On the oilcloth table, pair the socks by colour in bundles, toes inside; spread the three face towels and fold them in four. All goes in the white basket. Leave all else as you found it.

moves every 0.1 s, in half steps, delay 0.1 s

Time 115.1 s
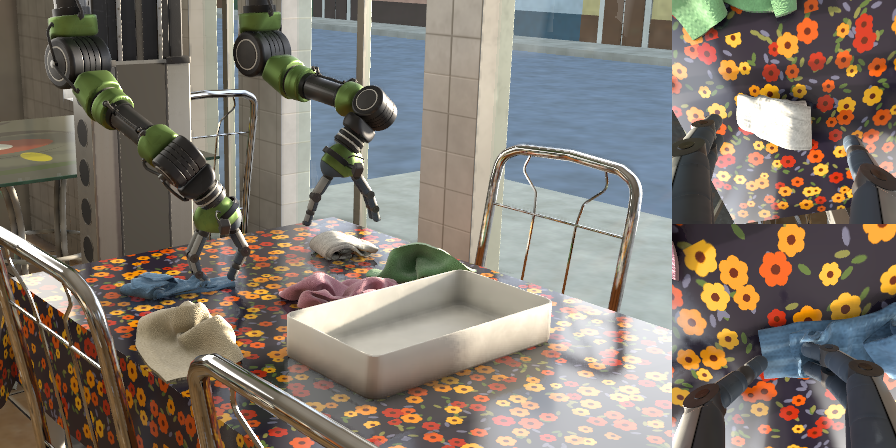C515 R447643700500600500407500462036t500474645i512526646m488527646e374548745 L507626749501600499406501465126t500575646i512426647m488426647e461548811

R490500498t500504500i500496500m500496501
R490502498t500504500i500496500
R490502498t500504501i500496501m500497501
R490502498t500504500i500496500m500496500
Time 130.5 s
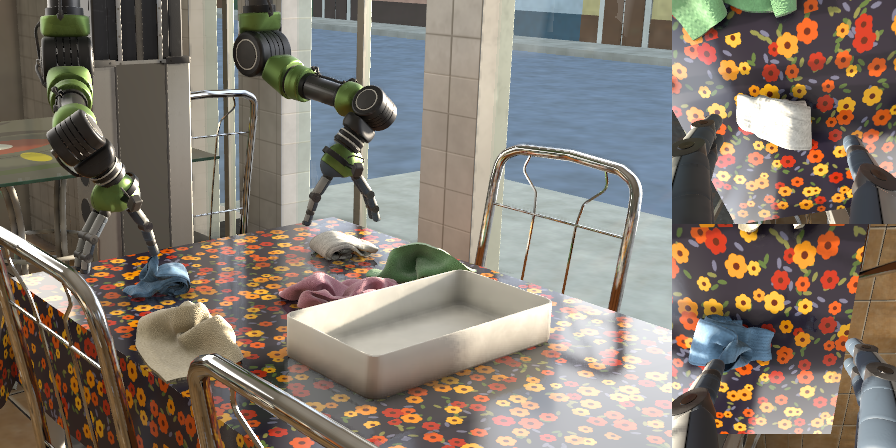C515 R406627675500600500427500431126t500425645i512574647m488574647e369548742 L507626749501600500406501465126t500575646i512426647m488426647e461548811

R512496513
R512496513
R514496513500502500500
R512496513
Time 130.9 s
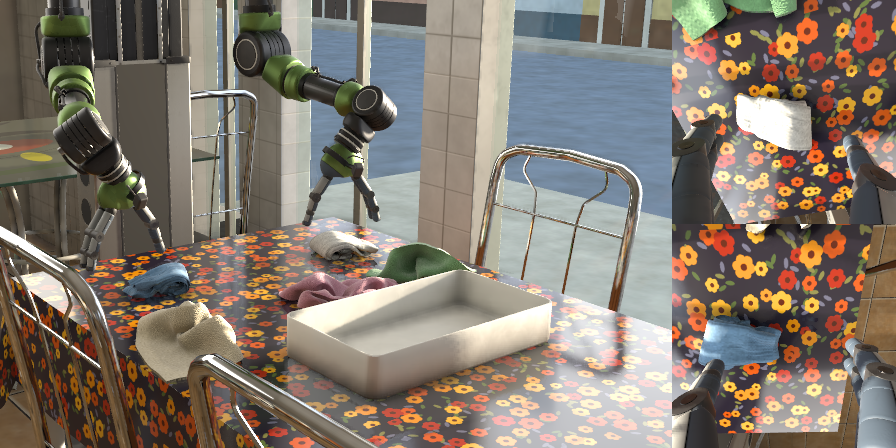C515 R409626677500600500426500433126t500425645i512574647m488574647e369548744 L507626749501600500406501465126t500575646i512426647m488426647e461548811

R512498513500504500500
R512498513
R514498513
R514498513500502500500
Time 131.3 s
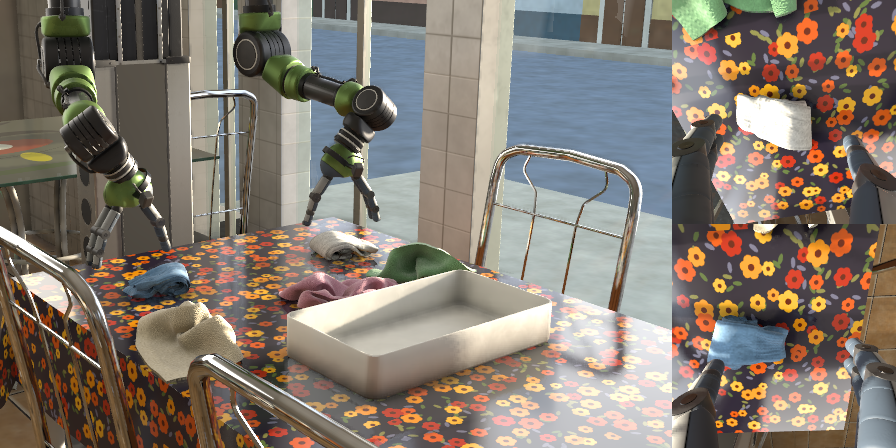C515 R411626679500600501425500434126t500425645i512574647m488574647e369548745 L507626749501600500406501465126t500575646i512426647m488426647e461548811

R512498513
R510498510500502500500
R509498508
R507498506498502498500
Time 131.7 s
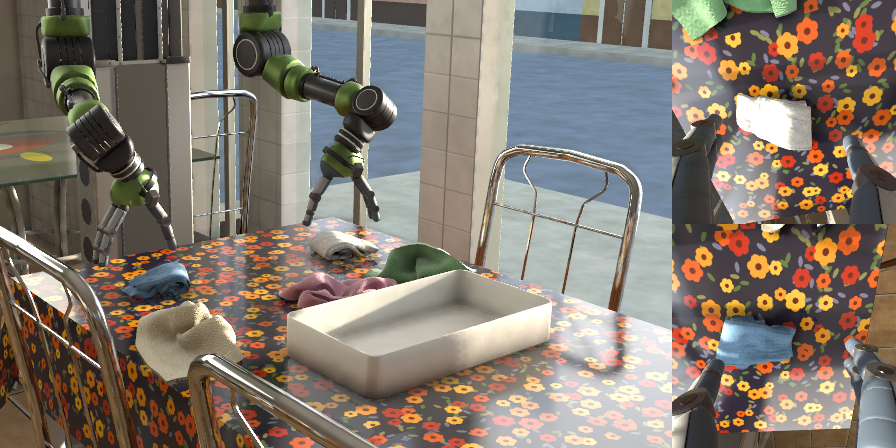C515 R413626681500600501424500435126t500425645i512574647m488574647e369548746 L507626749501600500406501465126t500575646i512426647m488426647e461548811

hold
hold
R498498502500500500500
hold
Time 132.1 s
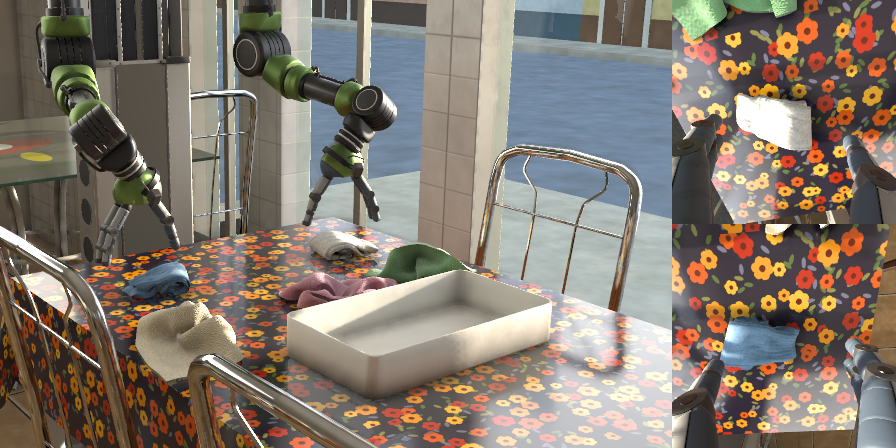C515 R414626681500600500424500435126t500425645i512574647m488574647e368548747 L507626749501600500406501465126t500575646i512426647m488426647e461548811

hold
R500500502
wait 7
R505498507500504500500t500504500i500496500m500496500 Lt500496500i500504500m500504500
R514500513500508500500t500505500i500495500m500495500 L497500504500502502500t500495500i500505500m500505500
R524504523500512500500t500505500i500495500m500495500 L497504505500504502500t500495500
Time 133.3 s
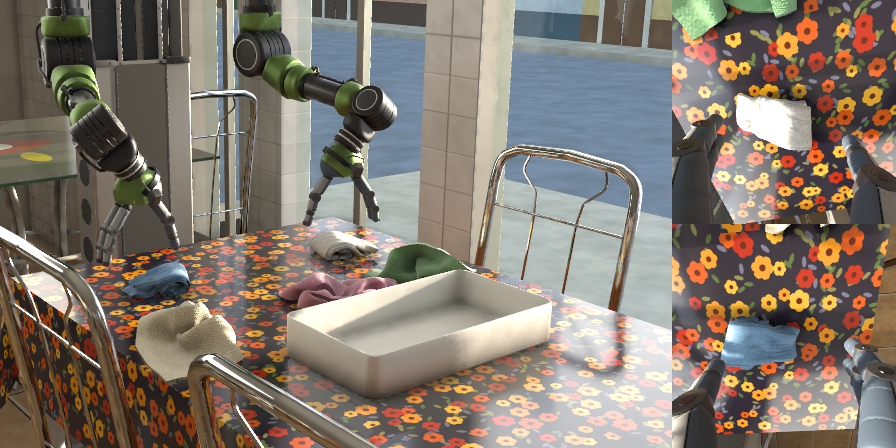C515 R415626682500600500423500436126t500427646i512571647m488571647e368548747 L507626749501600500406501465126t500573646i512428647m488428647e461548811

R533508529500516500500t500505500i500495500m500496500 L497508505500506502500t500496499i500503499m500504499
R536514534500518500500t500501500i500499500m500499500 L497514505502506500500t500496500i500503500m500504500
R534520534500518500500t500507502i500495501m500494501 L497520505502506500500t500498500i500501500m500501500
R527530526500516500500t500502500i500499500m500498500 L497530505500506500500t500494502i500504501m500504501
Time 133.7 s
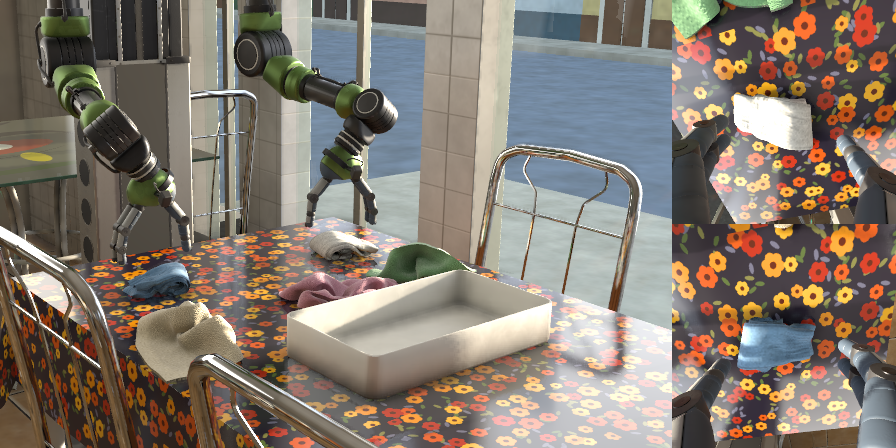C515 R420627686500600500417500444118t500432646i512567647m488567647e367549750 L506628750500600500405500469117t500567645i512433647m488434647e461548811

R517540518500512500500t500507501i500495501m500495501 L497538504t500499500i500502500m500501500
R510546510498508500500t500513502i500490502m500491502 L497544504500504500500t500496501m500503501
R505550507498506500500t500501500i500499500m500499500 L498546502t500492501i500505501m500506501
R503548505t500494499i500504499m500503499 L498546502t500502499i500500499m500499499
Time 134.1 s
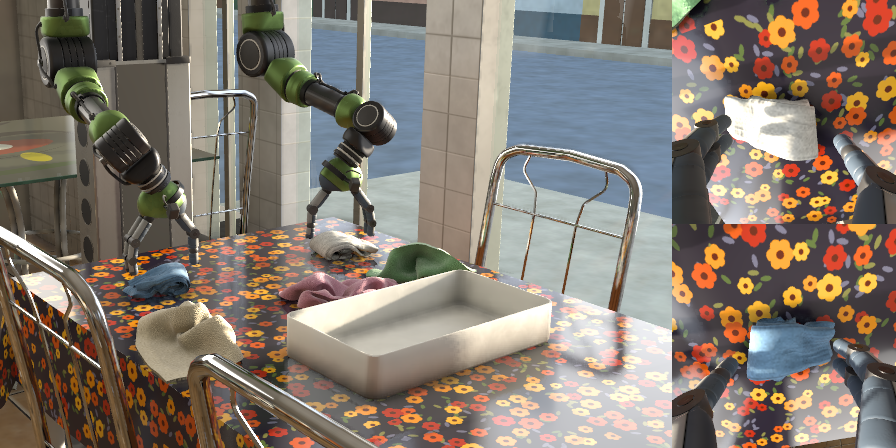C515 R424635689499600500413500450100t500442648i512560648m488560648e367549750 L506635750499600500404500471111t500564646i512435647m488436647e463548809

R501542504500502498500t500491498i500506498m500506498 L500542502m500498499
R500534502 L500532502
R498526502 L499524504
Li500499500
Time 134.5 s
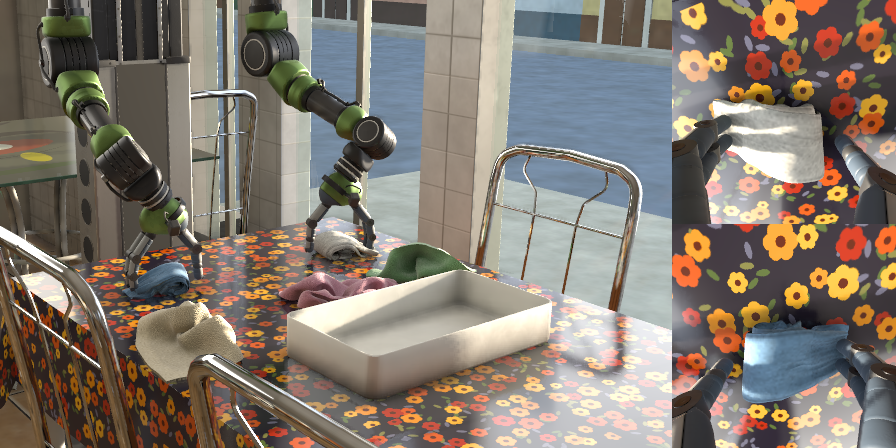C515 R424643690500600500413500451114t500434646i512565647m488565647e369548748 L506643750499600500404500472113t500566645i512436646m488435647e466548807

L498506502
R500500502
hold
hold
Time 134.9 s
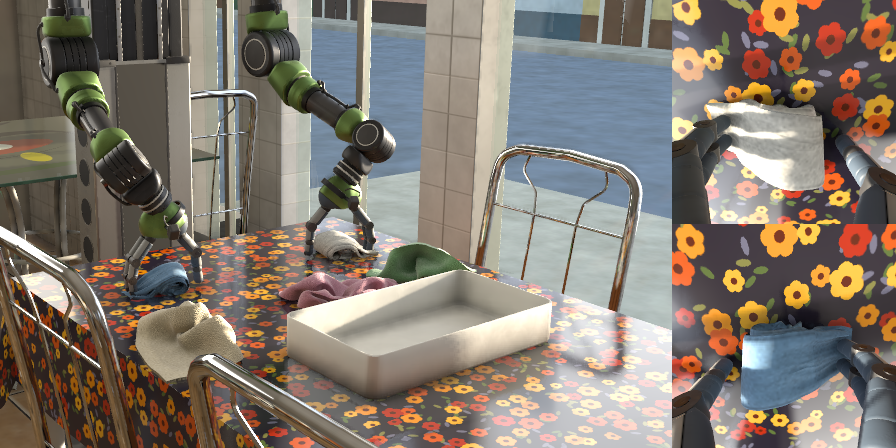C515 R424643690500600500413500451114t500434646i512565646m488565646e369548747 L506643750500600500404500472114t500566645i512435646m488435647e466548806

hold
hold
Rm500499500
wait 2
Rt500507499i500491500m500491500 Lt500491500i500509500m500508500
Rt500511499i500488500m500487500 Lt500487500i500512500m500512500
Rt500511500i500488500m500487500 Lt500488500i500512500m500512500
Rt500512500i500488500m500488500 Lt500488500i500513500m500512500
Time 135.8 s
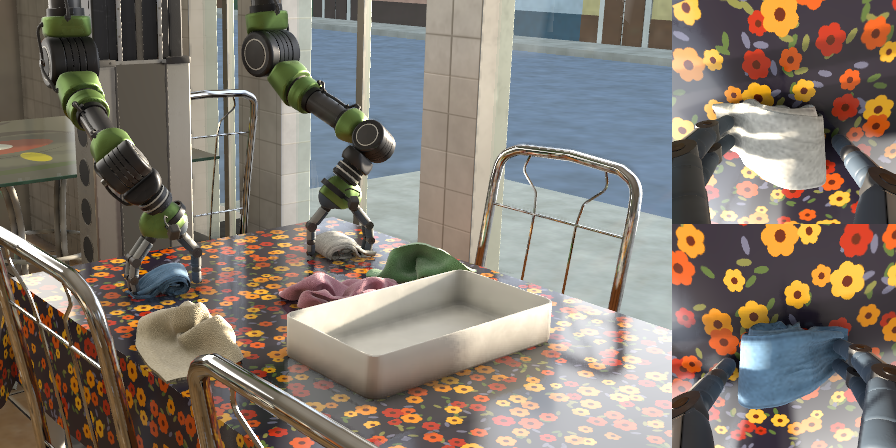C515 R424643690500600500413500451097t500442645i512556646m488555646e369548747 L506643750500600500404500472096t500557645i512443646m488443647e466548806

Rt500513500i500487500m500487500 Lt500488500i500513500m500512500
Rt500512500i500488500m500487500 Lt500488500i500513500m500512500
Rt500512500i500488500m500488500 Lt500488500i500513500m500512500
Rt500512500i500488500m500488500 Lt500488500i500512500m500512500
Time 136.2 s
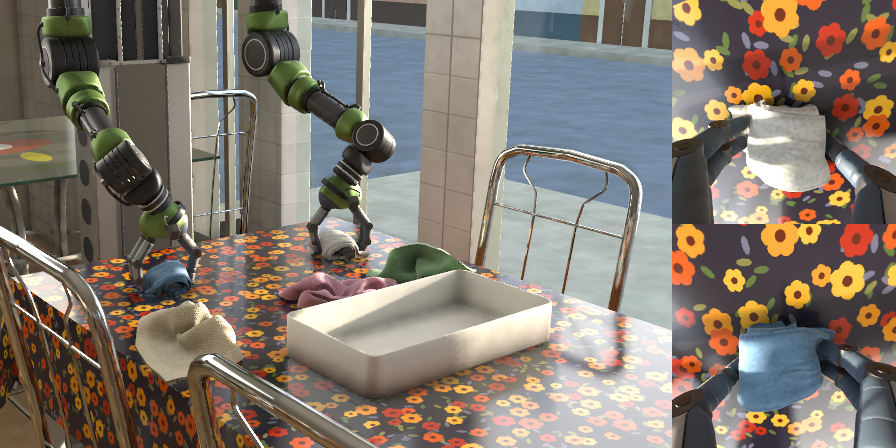C515 R424643690500600500413500451072t500454645i512544646m488543646e369548747 L506643750500600500404500472072t500545645i512455646m488455647e466548806

Rt500512500i500488500m500490500 Lt500489500i500512500m500512500
Rt500506500i500495500m500495500 Lt500494499i500504500m500504500
Rt500517496i500487498m500487498 Lt500484496i500513498m500513498
Rt500526491i500480494m500479494 Lt500474491i500521495m500520495
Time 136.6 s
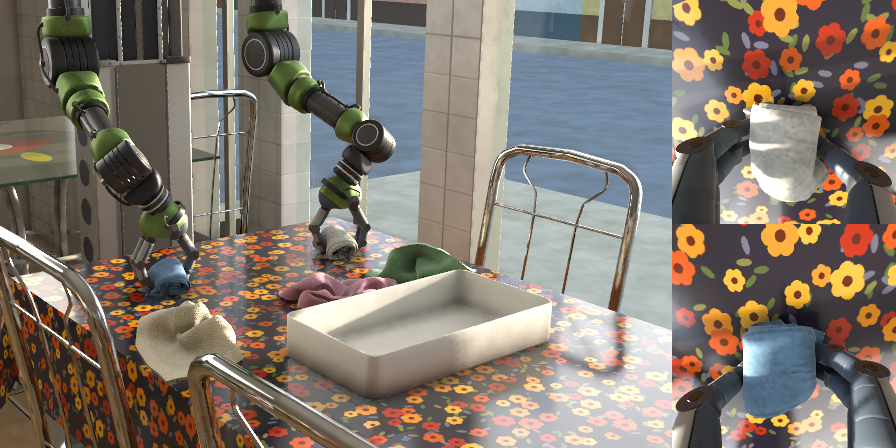C515 R424643690500600500413500451047t500467646i512532647m488531646e369548747 L506643750500600500404500472047t500532645i512467646m488467647e466548806

Rt500523492i500481495m500480495 Lt500476492i500521495m500520495
Rt500511497i500489498m500488498 L498498500t500487496i500513497m500513497
Rt500501502i500496501m500495501 Lt500498502i500504501m500505500
Rt500498503i500499501m500498501 Lt500502504i500501502m500501502
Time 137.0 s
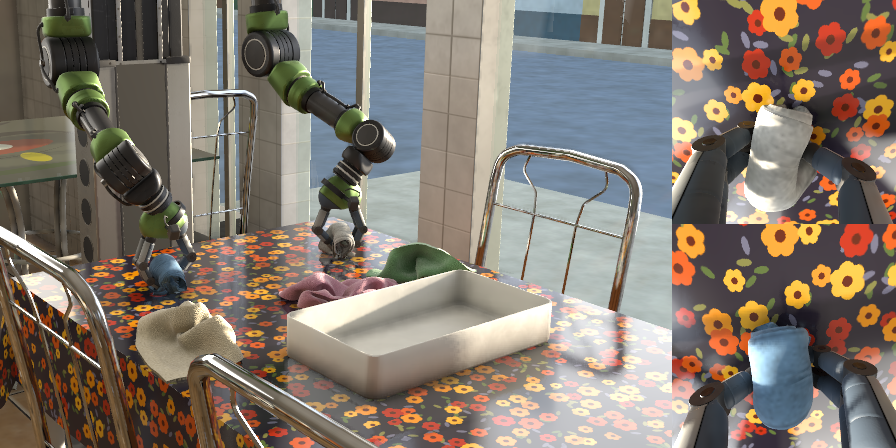C515 R424643690500600500413500451014t500486640i512517643m488517644e369548747 L506643750500600500404500472011t500511639i512484643m488483643e466548806

Rt500498502i500500501 Lt500503503i500500502m500499502
Rt500499502m500499501 Lt500502502m500500501
Rt500499501i500500501m500500501 L500500502t500501501
Rt500499501i500500501 Lt500501501i500500501m500500501
Lt500501501
Lt500501501
Rm500499500
Rt500500501
hold
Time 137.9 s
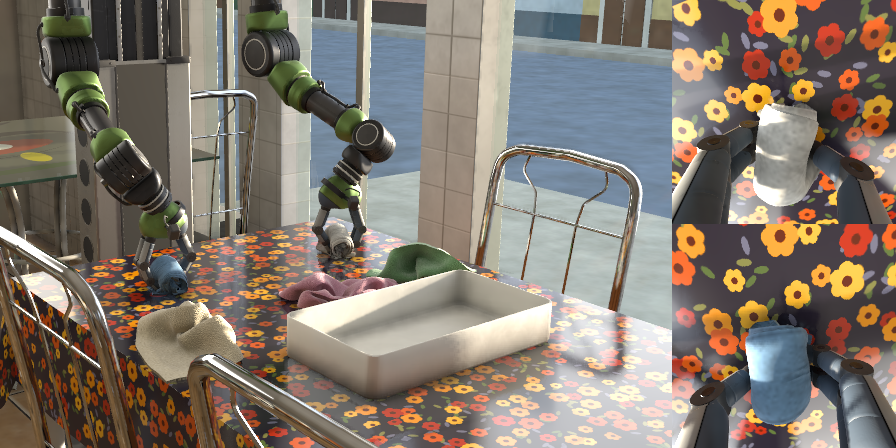C515 R424643690500600500413500451023t500479646i512519646m488519647e369548747 L506643750500600500404500472019t500518645i512483646m488481646e466548806

hold
hold
Li500499500
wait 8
R500492502 L500492502
R500484502 L500484502
R500474500 L500474500498502500500
R500466500 L498466498498502498500
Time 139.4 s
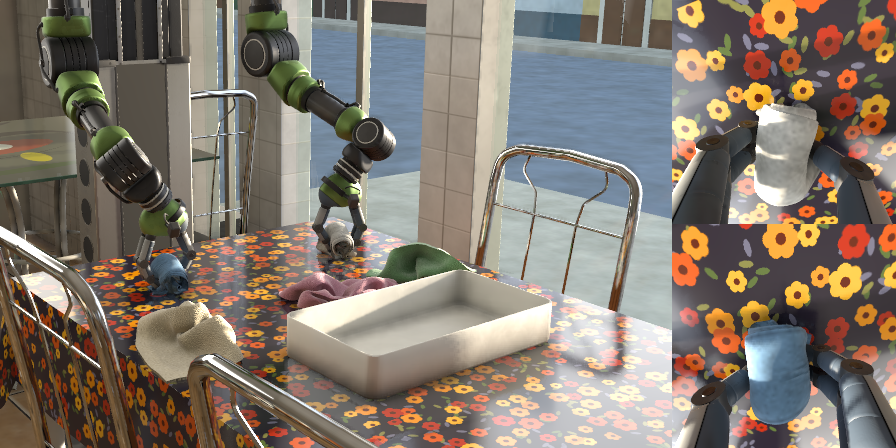C515 R424642690500600500413500451024t500479646i512519646m488519647e369548748 L506642750500600500404500472019t500518645i512482646m488481647e465548807

R504460501 L499460496
R508458500 L500458492501498496500
R513460497500498500500 L502460488
R515464495 L501464486503498496500
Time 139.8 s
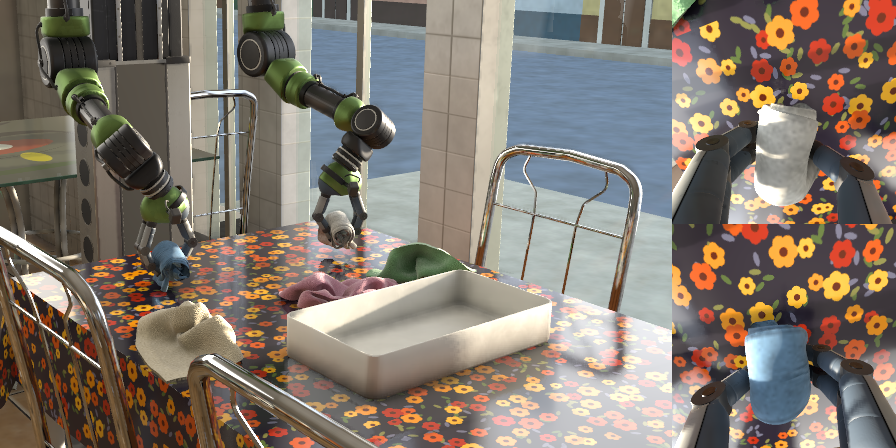C515 R425634690500600500413500451024t500479646i512519646m488519647e368549750 L506634749502600500404502472019t500518645i512482646m488481647e463548809

R515472495 L501472488501498496500
R513480497500498500500 L502480490501498496500
R506488499 L501488496
hold
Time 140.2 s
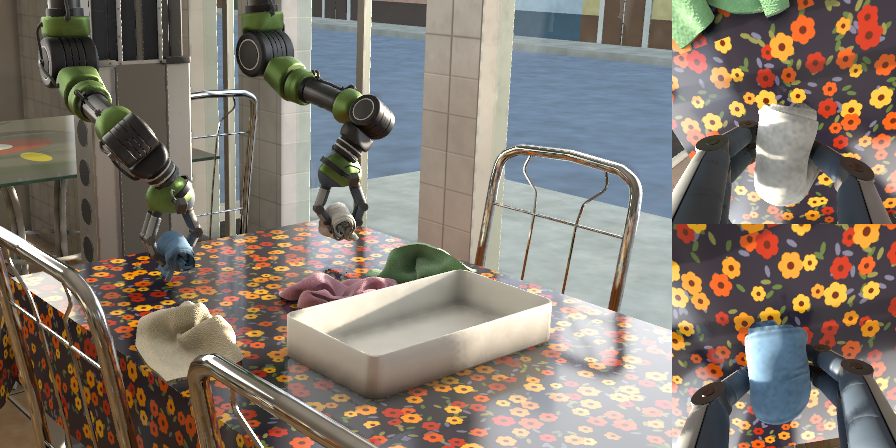C515 R428631689500600500413500450024t500479646i512519646m488519647e368549749 L507631747503600501404504471019t500518645i512482646m488481647e462548809

hold
hold
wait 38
R511486496496498499500 L504486489496498499500
R523472488491496496500 L511472476493498496500
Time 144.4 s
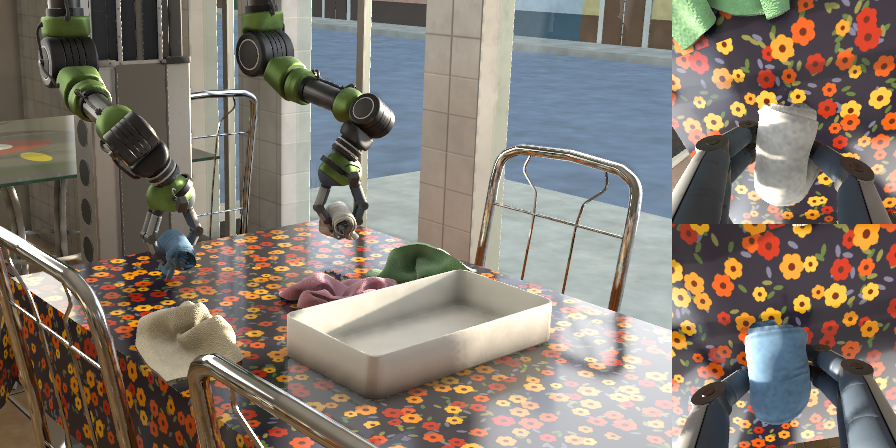C515 R428630689500600500414500450024t500479646i512519646m488519647e368549749 L507630747504600501405504471019t500518645i512482646m488481647e462548809

R541452478485494493500 L522454455487496495500
R555442471482494488500 L528442443483496492500
R567438463481492486500 L533438429479494492500
R572442458481492486500 L536442424477494491500
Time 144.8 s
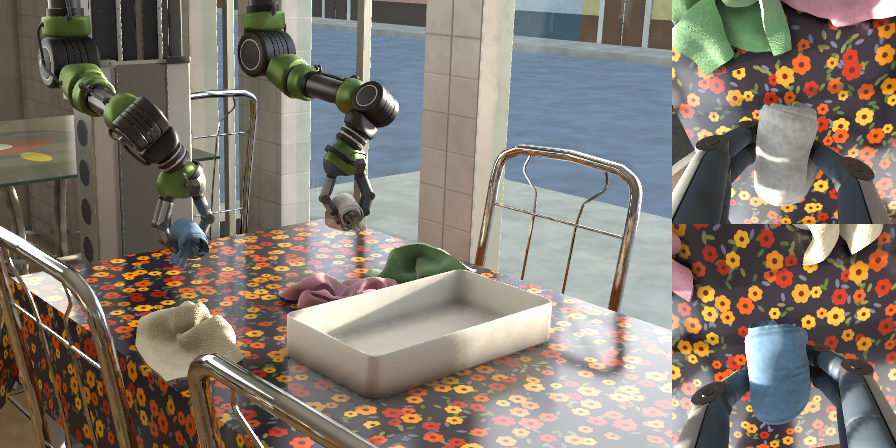C515 R436622684505600492415500447024t500479646i512519646m488519647e369548749 L511622738507600493405504468019t500518645i512482646m488481647e463548808

R575452453481492486500 L540452418477494491500
R578460449479492485500 L542460417478494489500
R581468447478492487500 L543466411478494489500
R581472445478492487500 L543472411478494487500
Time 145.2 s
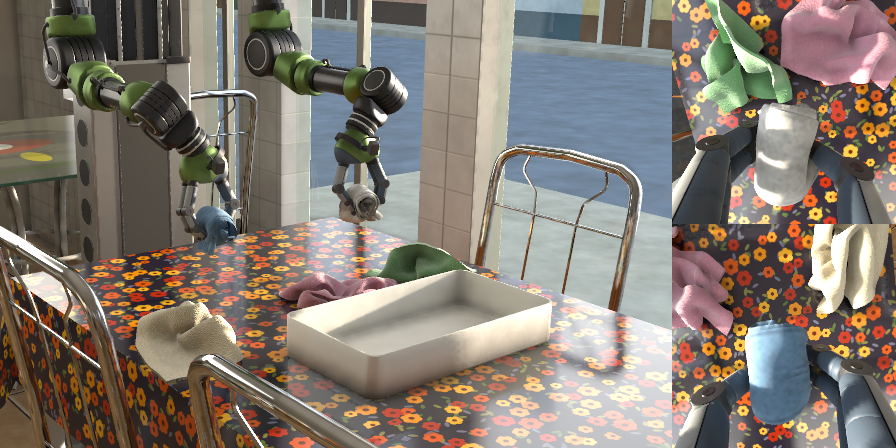C515 R449614676514597480418500443024t500479646i512519646m488519647e373548744 L518614723513597480407505464019t500518645i512482646m488481647e467548804

R580476441478494487500 L545476411478494487500
R578480441478494487500 L545480413478494487500
R573484444480494490500 L542484419480494490500
R568488449482494490500 L536488426482496490500
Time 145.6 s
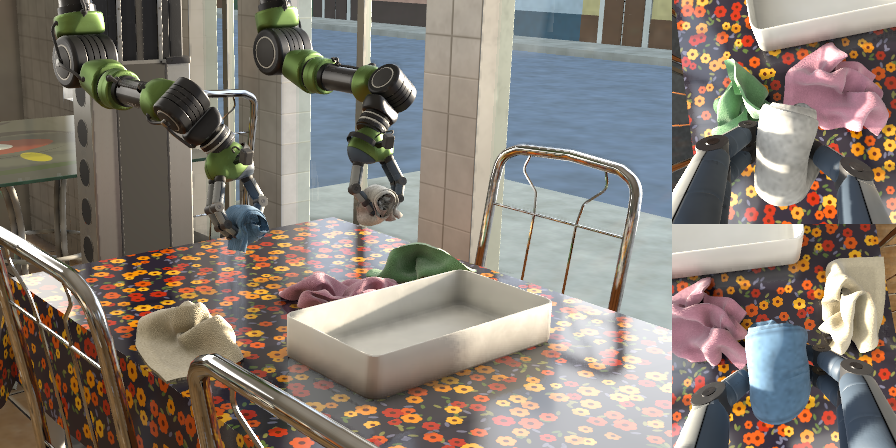C515 R464610665521592468420498440024t500478646i512519646m488519647e380546737 L526610707521593469409507460019t500518645i512482646m488481647e473546797

R554492458485496493500 L529492441486496491500
R540494467489496494500 L522494455489498494500
R522496482 L512496474493498496500
L504498491496500497500
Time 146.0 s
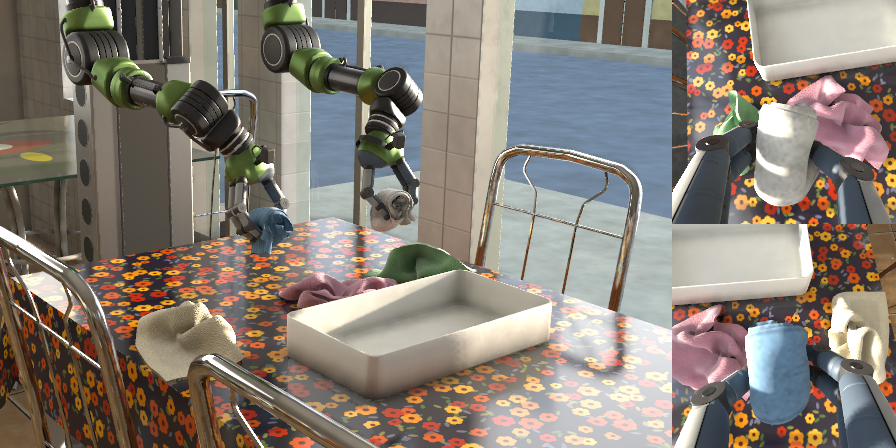C515 R474609657526589461422496438024t500478646i512519646m488519647e386544731 L532609697526589462410508457019t500518645i512482646m488481647e477544791

hold
hold
L498498502
hold
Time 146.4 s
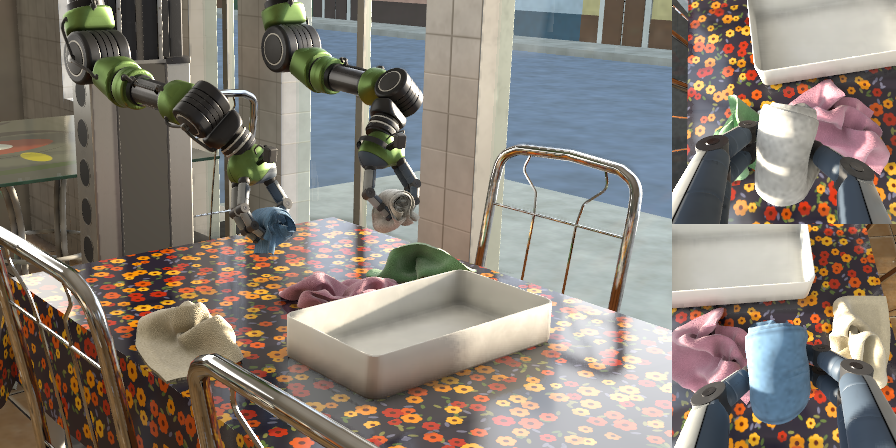C515 R474609657527588461422496437024t500478646i512519646m488519647e387544730 L532609696526588461410508457019t500518645i512482646m488481647e478543790

hold
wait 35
B502500500
B509498500
B521496500
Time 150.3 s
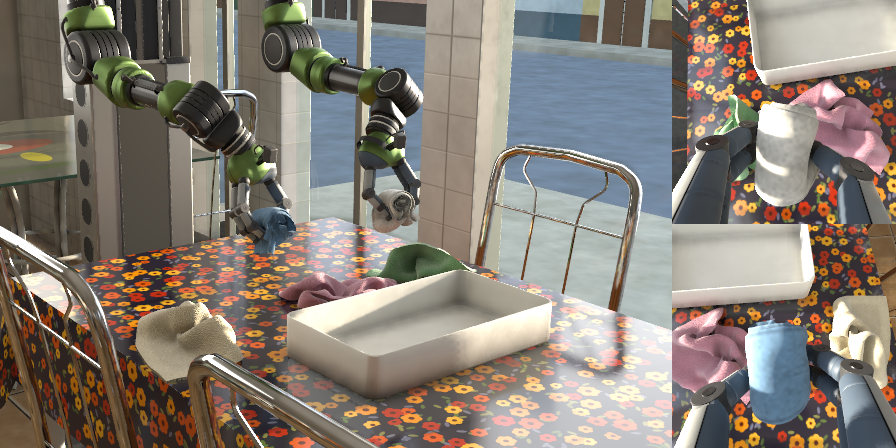C515 R474609657527588461422496437024t500478646i512519646m488519647e387544729 L532609696526588461410508457019t500518645i512482646m488481647e478543790

B533494500
B542493500
B547492500
B549492501
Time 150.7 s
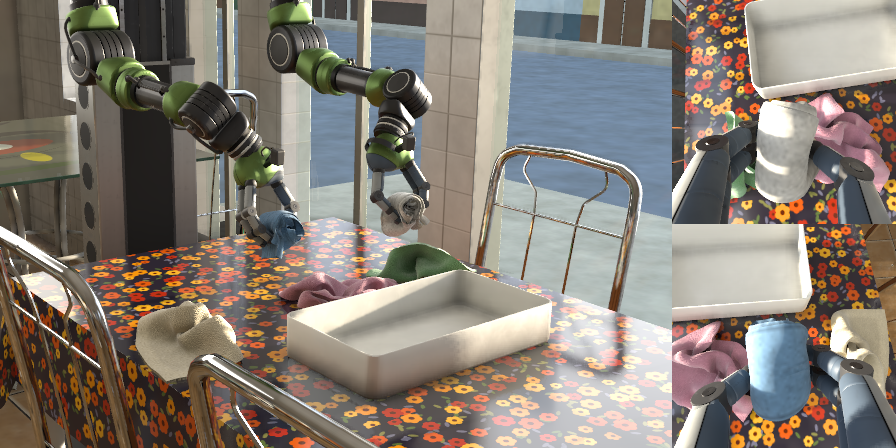C515 R479608646527588461422496437024t500478646i512519646m488519647e393544718 L537609685526588461410508457019t500518645i512482646m488481647e483543779

B547492501
B542493500
B535494500
B525495500
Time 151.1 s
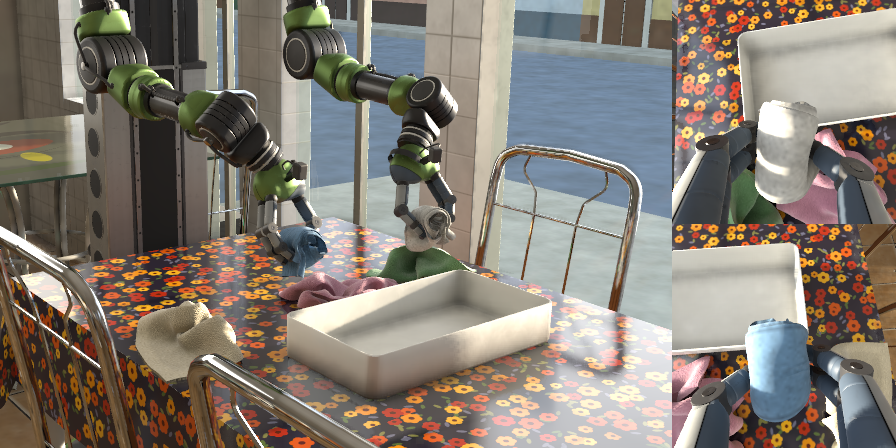C515 R488609626526588461422496437024t500478646i512519646m488519647e401544700 L546610666526589462410508457019t500518645i512482646m488481647e491543761

B513497500
hold
hold
hold
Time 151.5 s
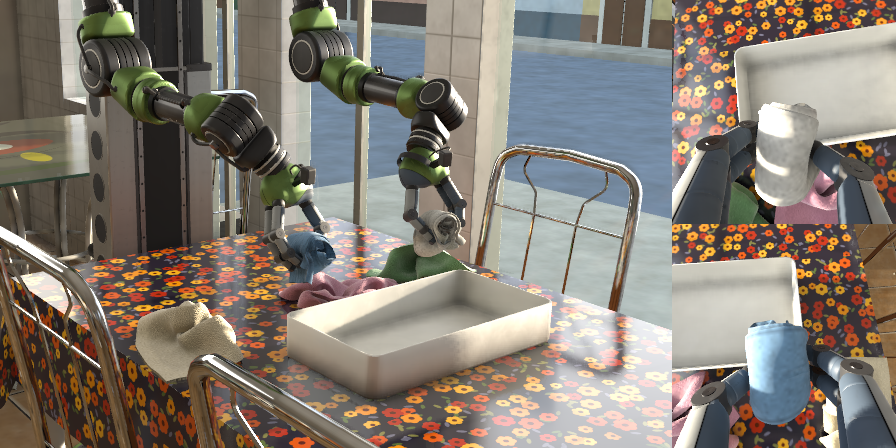C515 R491609620527588461422496437024t500478646i512519646m488519647e403544694 L549609659526589462410508457019t500518645i512482646m488481647e494544755

hold
hold
hold
hold
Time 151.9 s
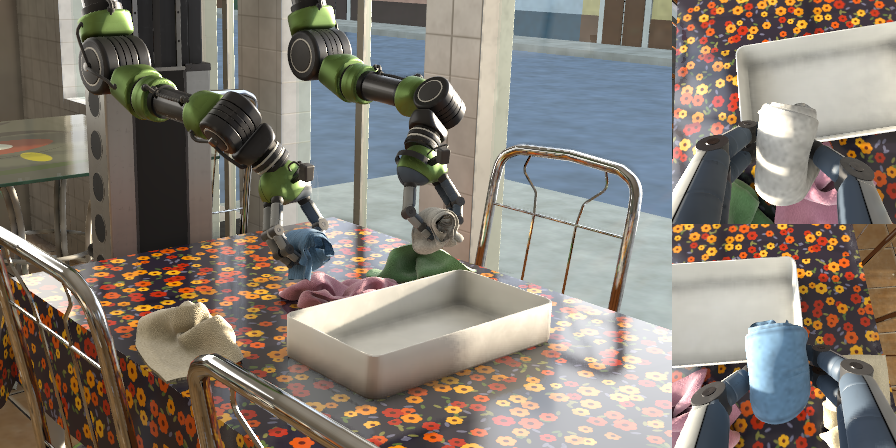C515 R491609621527588461422496437024t500478646i512519646m488519647e404544694 L548609661526588461410508457019t500518645i512482646m488481647e494543754

hold
hold
hold
hold
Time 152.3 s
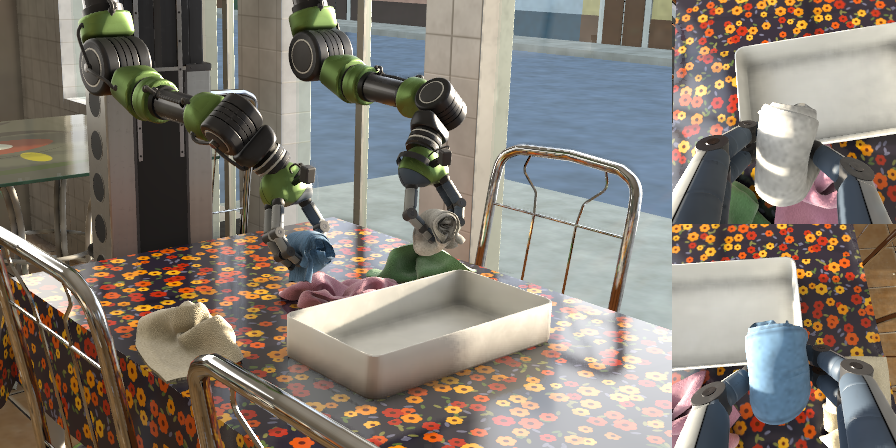C515 R491609621527588461422496437024t500478646i512519646m488519647e404544694 L549609660526588461410508457019t500518645i512482646m488481647e494543754

hold
hold
hold
L498496502
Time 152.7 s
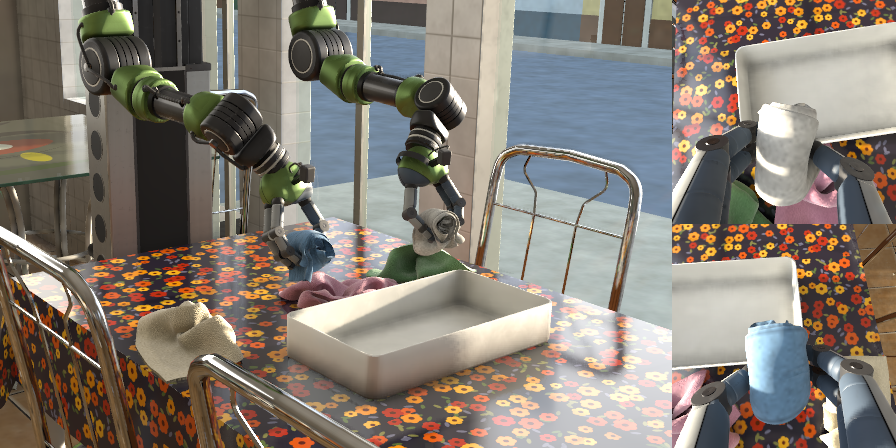C515 R491609621527588461422496437024t500478646i512519646m488519647e404544694 L548609660526588461410508457019t500518645i512482646m488481647e494543754

hold
R497496504e500508498 Le500508498
Re500514500 Le500514498
Re500520500 Le500520500
